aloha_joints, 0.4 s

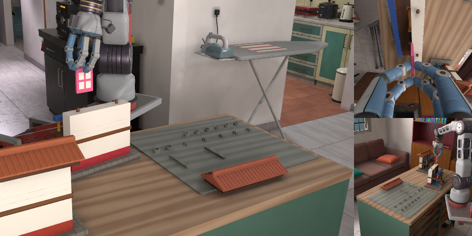R joints 64 5 106 -12 58 -38, 464 -459 315, -7 -25 -96, 94 -35 2, 2, tips 19 -9 146, 18 9 146, -18 6 145, -18 -6 145. Torso joints 398. Base. Camera 1217 -1428 603, -39 86 -34, 90 43 5
[1.112, 0.085, 1.857, -0.210, 1.009, -0.657, 0.01, 0.019, -0.009, 0.146, 0.018, 0.009, 0.146, -0.018, 0.006, 0.145, -0.018, -0.006, 0.145, 0.398, 0.000, 0.000, 0.000]

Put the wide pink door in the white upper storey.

[1.146, 0.129, 1.905, -0.207, 0.907, -0.698, 0.00, 0.019, 0.000, 0.142, 0.018, -0.005, 0.140, -0.018, -0.005, 0.140, -0.018, 0.005, 0.140, 0.398, 0.000, 0.000, 0.000]
